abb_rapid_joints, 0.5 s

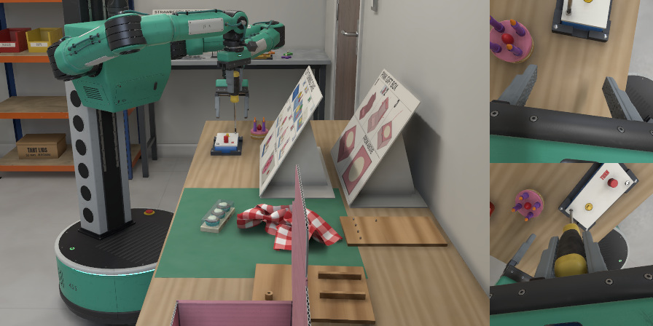R joints 108 14 -94 92 107 -90 82, 544 34 183, 1 0 -100, -7 -100 0, 29. L joints 94 52 -97 133 74 -59 31, 473 107 68, 28 -41 -87, -82 -58 0, 86. Torso joints 468. Base. Camera 1679 -1422 582, -57 75 -34, 80 60 -1
T_ROB_R: MoveAbsJ [107.9,13.6,-93.8,92.4,106.9,-89.8,82.1], vmax, fine, tool0;
T_ROB_R: g_MoveTo 28.8;
T_ROB_L: MoveAbsJ [93.8,51.7,-97.5,132.8,73.9,-58.7,30.9], vmax, fine, tool0;
T_ROB_L: g_MoveTo 86.1;
Set_torso [468.0];
Set_base [0.0,0.0,0.0];

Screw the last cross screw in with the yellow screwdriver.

T_ROB_R: MoveAbsJ [109.5,13.6,-94.6,92.5,108.2,-89.4,96.9], vmax, fine, tool0;
T_ROB_R: g_MoveTo 0.9;
T_ROB_L: MoveAbsJ [93.8,51.7,-97.4,132.8,73.9,-58.8,31.0], vmax, fine, tool0;
Set_base [-0.1,0.2,0.0];
